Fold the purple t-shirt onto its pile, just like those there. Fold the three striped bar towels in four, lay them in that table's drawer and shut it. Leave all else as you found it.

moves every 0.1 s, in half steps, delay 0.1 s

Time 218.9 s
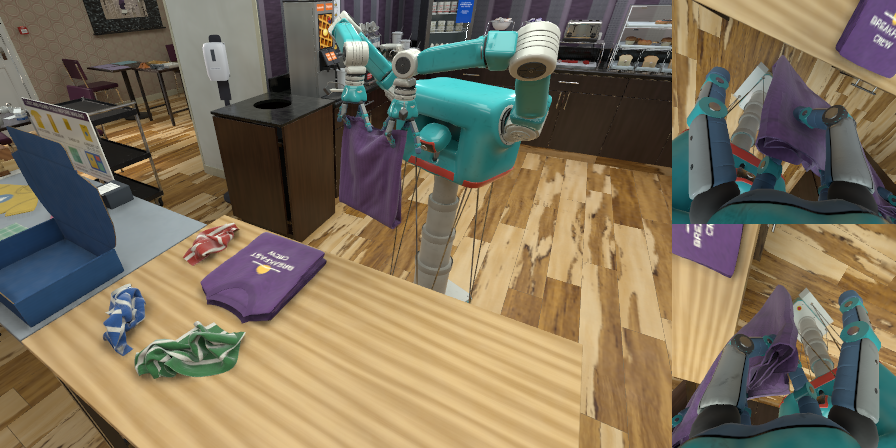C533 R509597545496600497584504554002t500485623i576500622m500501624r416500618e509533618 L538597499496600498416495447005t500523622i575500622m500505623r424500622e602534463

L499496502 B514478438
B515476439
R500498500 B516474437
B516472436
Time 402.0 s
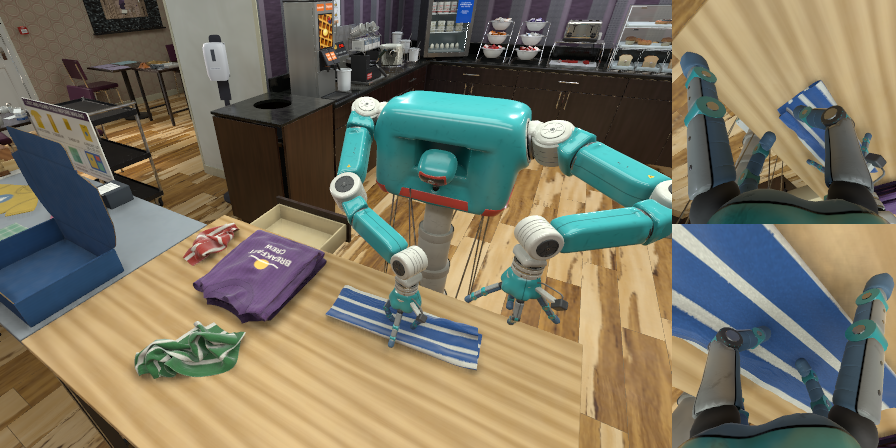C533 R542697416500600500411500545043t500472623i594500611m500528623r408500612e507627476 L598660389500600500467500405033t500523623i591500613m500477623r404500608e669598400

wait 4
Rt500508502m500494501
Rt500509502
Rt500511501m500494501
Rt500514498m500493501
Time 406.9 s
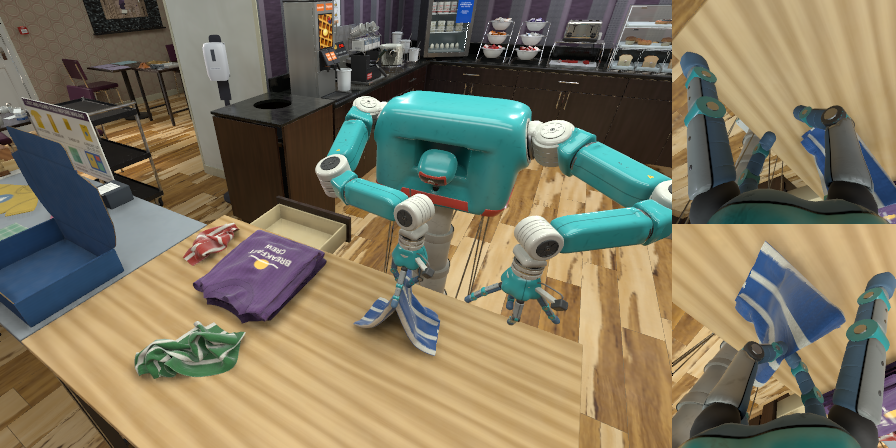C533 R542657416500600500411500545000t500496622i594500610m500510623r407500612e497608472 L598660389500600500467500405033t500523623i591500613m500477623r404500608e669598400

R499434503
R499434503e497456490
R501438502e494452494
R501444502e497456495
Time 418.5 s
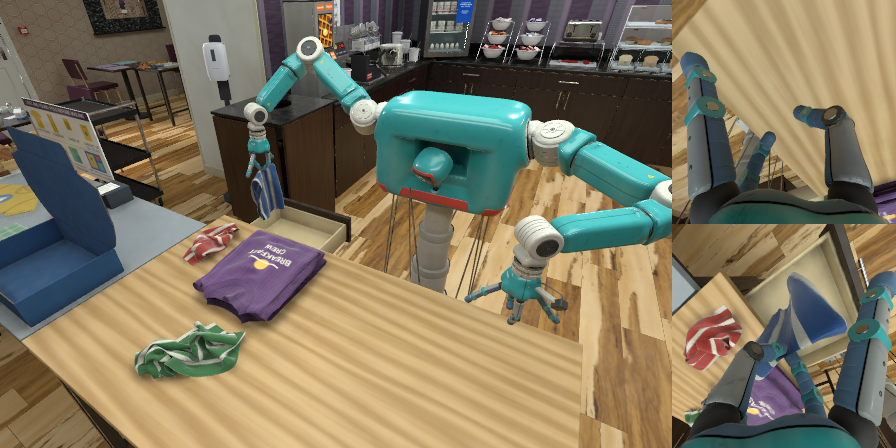C533 R423648568495600501595505468000t500496622i595500610m500509623r405500610e477550593 L598660389500600500467500405033t500523623i591500613m500477623r404500608e669598400

E394495
E428496
hold
hold
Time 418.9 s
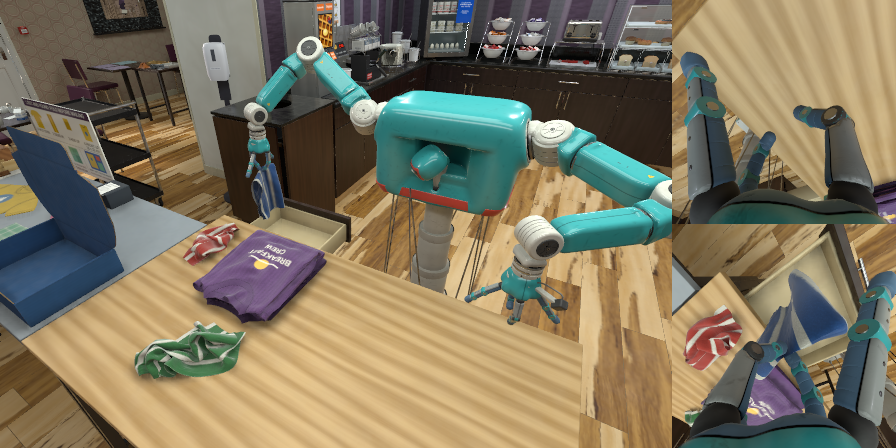C533 R423648568495600501595505468000t500496622i595500610m500509623r405500610e477550593 L598660389500600500467500405033t500523623i591500613m500477623r404500608e669598400

hold
hold
hold
hold
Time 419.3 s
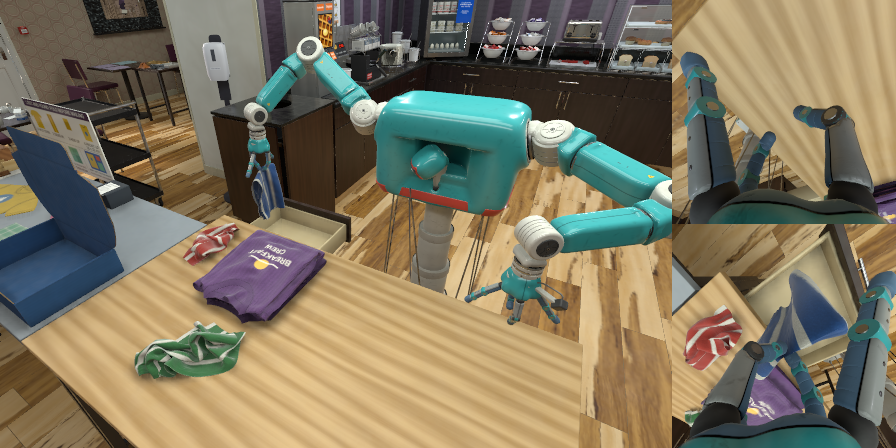C533 R423648568495600501595505468000t500496622i595500610m500509623r405500610e477550593 L598660389500600500467500405033t500523623i591500613m500477623r404500608e669598400

hold
hold
hold
hold
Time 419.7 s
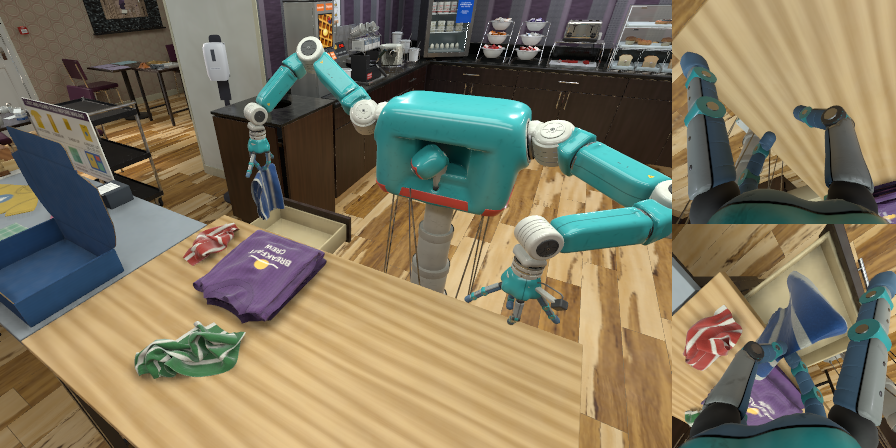C533 R423648568495600501595505468000t500496622i595500610m500509623r405500610e477550593 L598660389500600500467500405033t500523623i591500613m500477623r404500608e669598400

hold
hold
hold
hold
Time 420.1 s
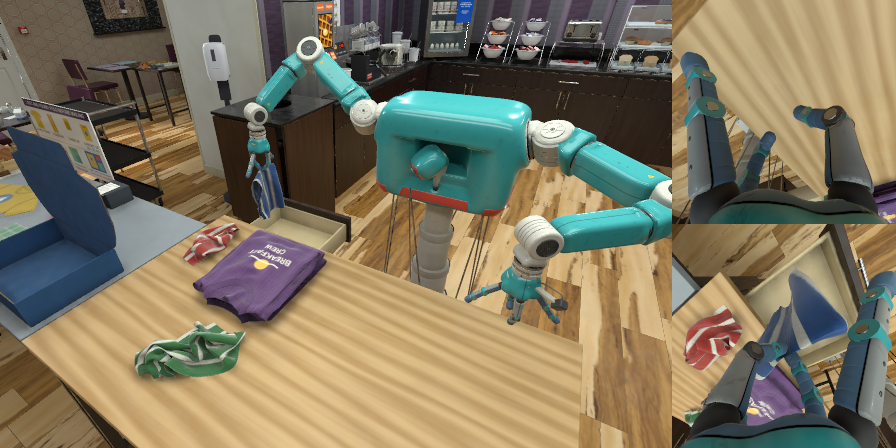C533 R423648568495600501595505468000t500496622i595500610m500509623r405500610e477550593 L598660389500600500467500405033t500523623i591500613m500477623r404500608e669598400

hold
hold
hold
hold
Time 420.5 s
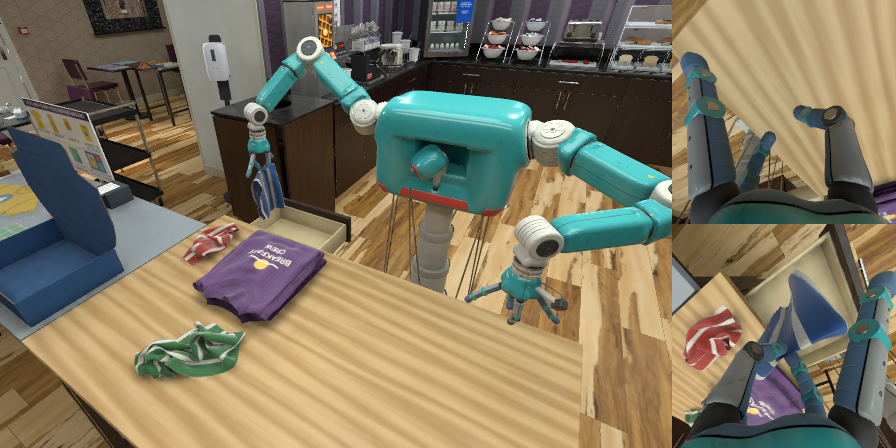C533 R423648568495600501595505468000t500496622i595500610m500509623r405500610e477550593 L598660389500600500467500405033t500523623i591500613m500477623r404500608e669598400

hold
R492500510500504500500
R482502522502508500500
R472506534502510502500
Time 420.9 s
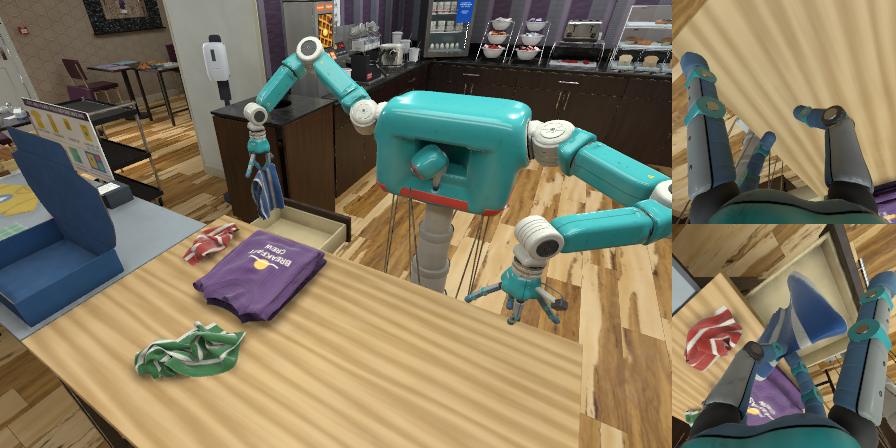C533 R422648570495600501594505466000t500496622i595500610m500509623r405500610e476551593 L598660389500600500467500405033t500523623i591500613m500477623r404500608e669598400

R468510540502512502500
R464510540500514502500
R462512538500514502500
R462514534502514504500
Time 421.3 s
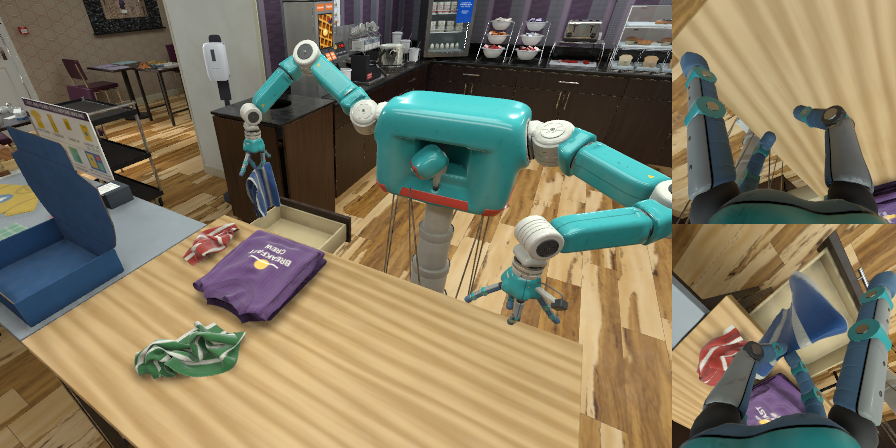C533 R414650578494600503590506457000t500496622i595500610m500509623r405500610e473554592 L598660389500600500467500405033t500523623i591500613m500477623r404500608e669598400

R462514532502514504500
R460514530502510502500
R456516528502506502500
R452520528
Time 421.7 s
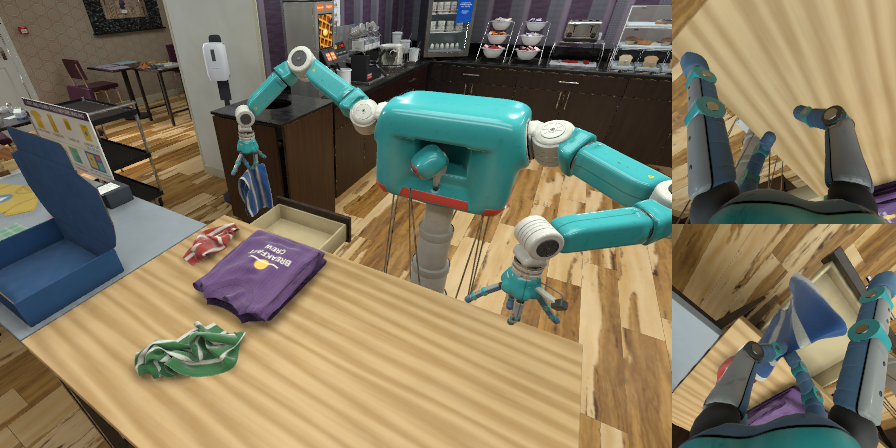C533 R405654585493600505586509450000t500496622i595500610m500509623r405500610e467559590 L598660389500600500467500405033t500523623i591500613m500477623r404500608e669598400

R450520528500502502500
R458524522
R472528516502500502500
R492538506
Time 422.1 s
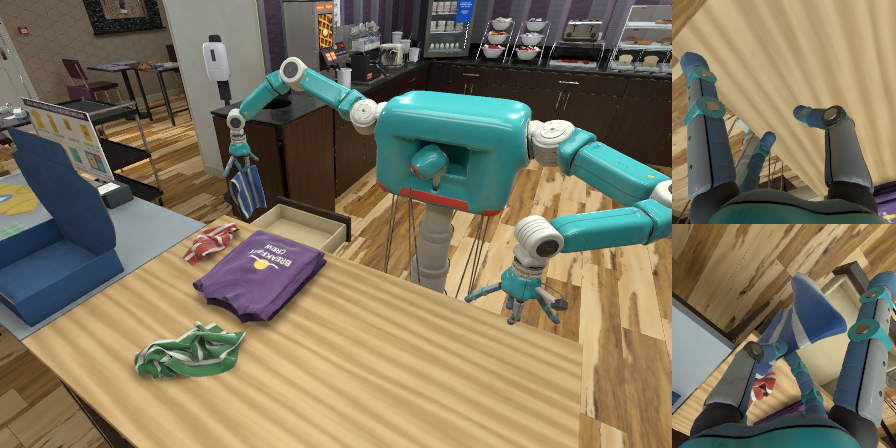C533 R396660590492600505585510449000t500496622i595500610m500509623r405500610e460567586 L598660389500600500467500405033t500523623i591500613m500477623r404500608e669598400

R506546498
R516546492500500502500
R522540490
R532532484502500502500
